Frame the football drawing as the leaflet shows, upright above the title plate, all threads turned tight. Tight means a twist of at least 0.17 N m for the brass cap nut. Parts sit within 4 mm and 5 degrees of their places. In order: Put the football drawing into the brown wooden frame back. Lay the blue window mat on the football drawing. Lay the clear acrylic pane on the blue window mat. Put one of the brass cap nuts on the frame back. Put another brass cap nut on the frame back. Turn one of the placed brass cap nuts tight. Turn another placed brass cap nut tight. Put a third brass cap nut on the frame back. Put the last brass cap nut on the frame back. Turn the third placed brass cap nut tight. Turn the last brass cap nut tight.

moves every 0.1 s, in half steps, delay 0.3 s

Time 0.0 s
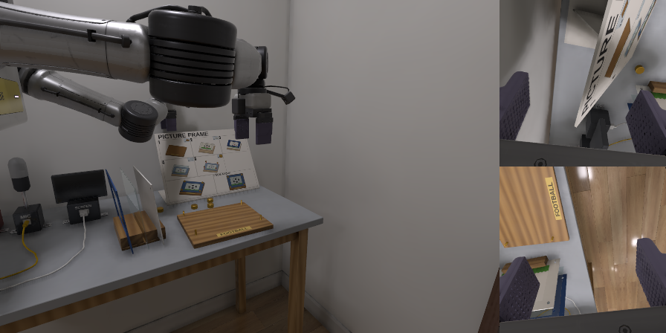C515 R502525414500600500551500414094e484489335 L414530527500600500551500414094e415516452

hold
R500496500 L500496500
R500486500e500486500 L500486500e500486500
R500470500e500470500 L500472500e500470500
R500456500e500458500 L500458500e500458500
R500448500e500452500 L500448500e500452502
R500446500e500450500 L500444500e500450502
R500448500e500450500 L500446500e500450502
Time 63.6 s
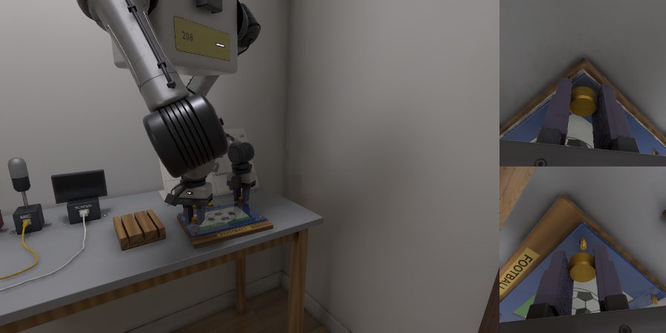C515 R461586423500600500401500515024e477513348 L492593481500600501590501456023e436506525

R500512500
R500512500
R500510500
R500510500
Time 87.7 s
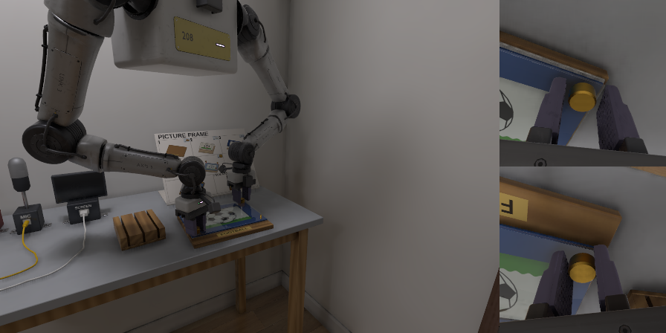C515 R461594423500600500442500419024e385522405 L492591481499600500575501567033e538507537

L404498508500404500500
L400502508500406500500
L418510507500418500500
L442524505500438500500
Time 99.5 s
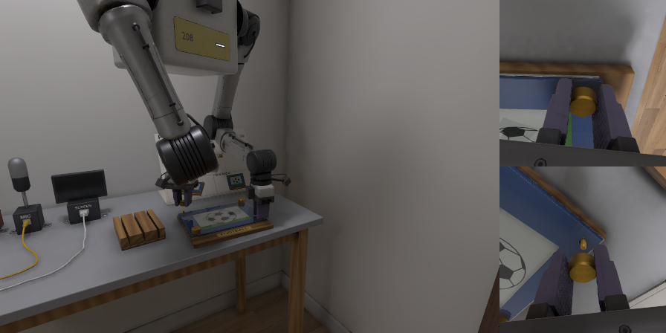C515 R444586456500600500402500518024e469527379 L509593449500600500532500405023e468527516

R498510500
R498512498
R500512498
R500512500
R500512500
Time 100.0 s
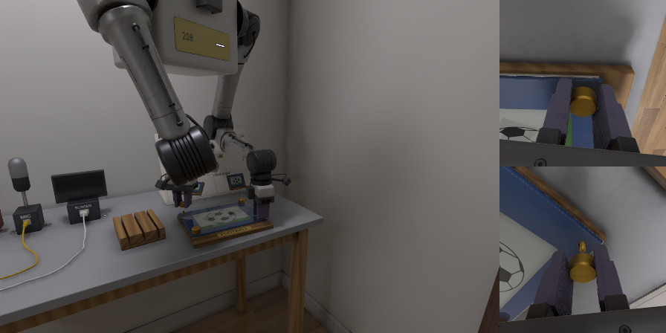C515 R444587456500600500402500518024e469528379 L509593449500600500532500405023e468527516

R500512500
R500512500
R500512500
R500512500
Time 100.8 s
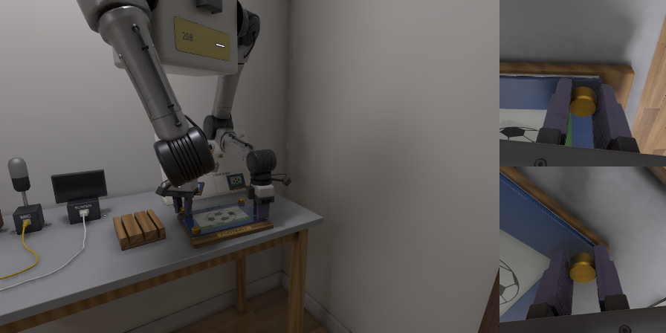C515 R444592456500600500402500518024e468528380 L509593449500600500532500405023e468527516

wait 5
R500500502500550500500e446518484 L500500500500550500500
R500500502500600500500e389534472 L500500500500600500500
R500500500500626500500 L500500500500626500500
R500500500500628500500 L500500500500628500500
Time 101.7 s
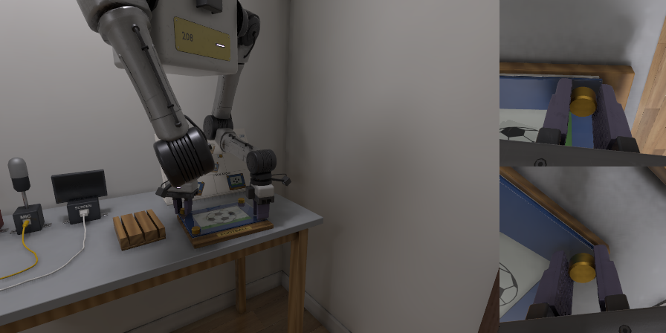C515 R444593456500600500402500520024e468528380 L509593449500600500530500405023e468527516

R500500500500628500500 L500500500500628500500
R500500500500628500500 L500500500500628500500
R500500500500628500500 L500500500500628500500
R500500500500628500500 L500500500500626500500
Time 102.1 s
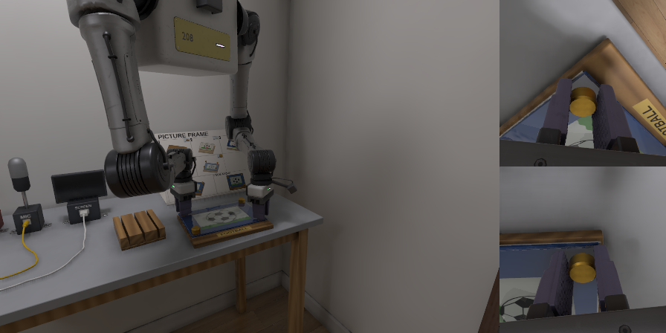C515 R444593456500600500451500587024e446534375 L509593448500600500447500415023e488528525

R500500500500628500500 L500500500500626500500
R500500500500628500500 L500500500500626500500
R500500500500628500500 L500500500500628500500
R500500500500628500500 L500500500500628500500
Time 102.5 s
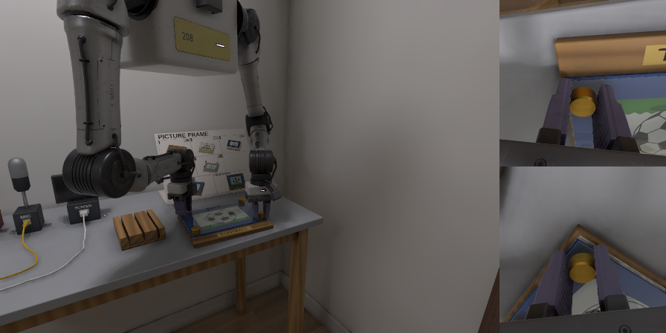C515 R444593456500600500538500593024e426535377 L509593448500600500401500489023e509525527

R500500500500628500500 L500500500500626500500
R500500500500628500500 L500500500500626500500
R500500500500628502500 L500500500500628500500
R500500500500628502500 L500500500500628500500
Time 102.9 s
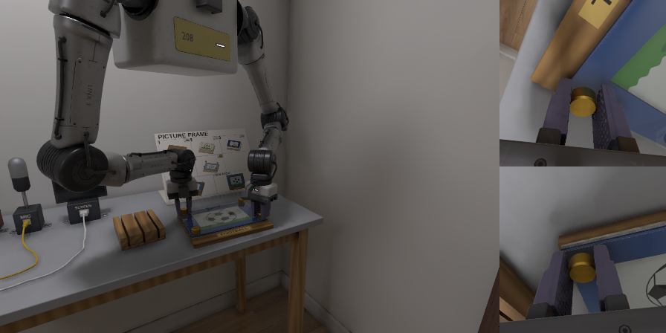C515 R444593456500600500596500528024e407533384 L509593448500600500429500571023e526522525

R500500500500626500500 L500500500500626500500
R500500500500626500500 L500500500500626500500
R500500500500628500500 L500500500500628500500
R500500500500626500500 L500500500500626500500
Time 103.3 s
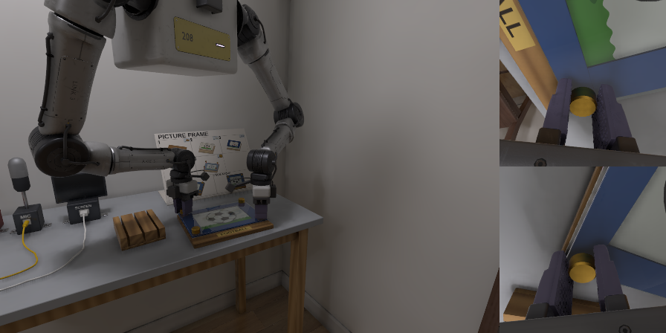C515 R444593456500600500582500442024e392527396 L509593449500600500511500599023e540517519

R500500498500624500500e470462560 L500500500500624500500
R500500500500622500500 L500500500500622500500
R500500500500622500500e482458566 L500500500500622500500
R500500500500620500510 L500500500500620500510e548466428
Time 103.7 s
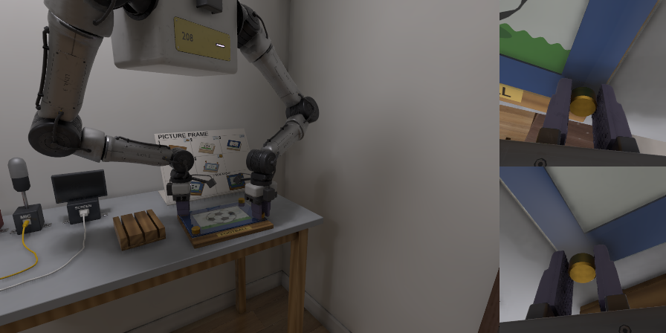C515 R444593456500600500506500400024e382518411 L509593449500600500584500554023e551512510

R498500498500582500509 L500500500500582500509
R498500498500536500500 L500500500500536500500
hold
hold
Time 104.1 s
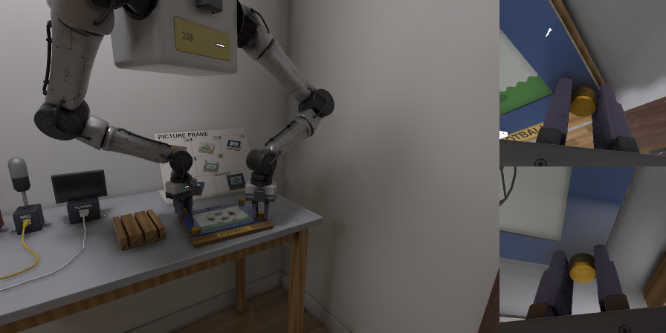C515 R444593456500600500430500429024e378510424 L509593449500600500596500473023e561506497

hold
R502500502500494500500 L500500498500494500500
R502500502500454500500 L500500498500454500500
R502500502500408500500 L500500500500408500500
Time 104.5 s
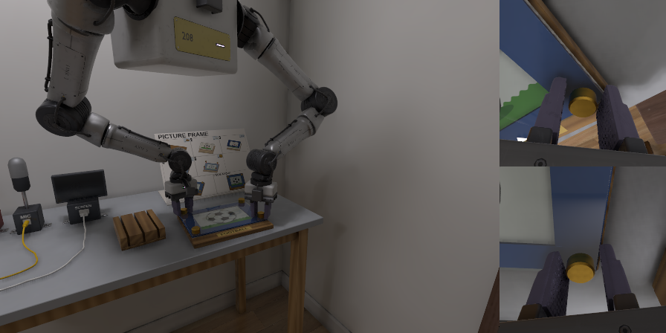C515 R443593456500600500425500434033e378508427 L509593449500600500594500467032e563505494

R500500498500380500500 L498500502500380500500
R498500498500374500500e527552414 L500500500500374500500
R500500500500372500500 L500500500500372500500
R500502500500372502500 L502500500500372500500
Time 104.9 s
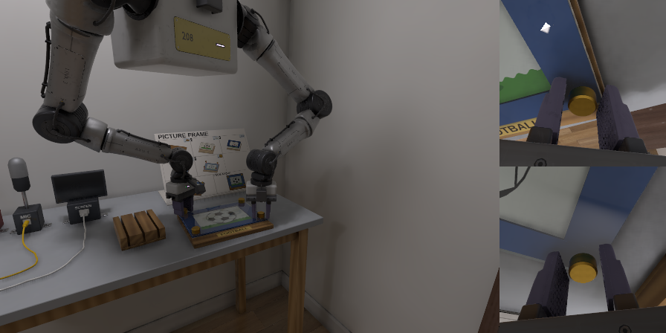C515 R444593456500600500459500409033e379511422 L509593449500600500600500508032e560507499

R500502500500374502500 L500500500500374500500
R500500500500374500500 L500500500500374500500
R502500500500374500500e561538432 L500502500500374498500
R500500500500374502500 L498500500500372500500
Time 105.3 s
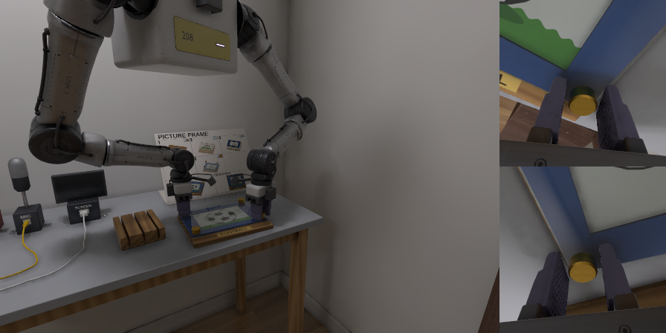C515 R444593456500600500545500411033e385521405 L509593449499600500556501583032e550513511

R502500500500374502500 L500500500500372500500
R500500500502374500500 L500500498500374500500
R500500500502372500500 L500502500500374500500
R500500500500372500500 L500500500500374500500
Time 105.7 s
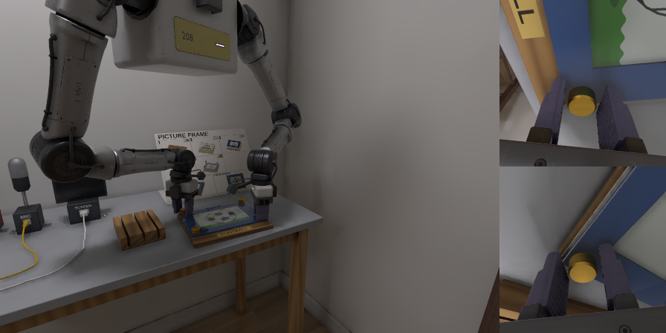C515 R444593456500600499598500479033e397529392 L509593449499600500470500595032e538518520

R502500502500374500500 L500500500502374500500
R500500502500374500500 L500500500502374500500
R500500498500374502500 L500500498500372498500
R500500500500374502500 L500500500500372498500
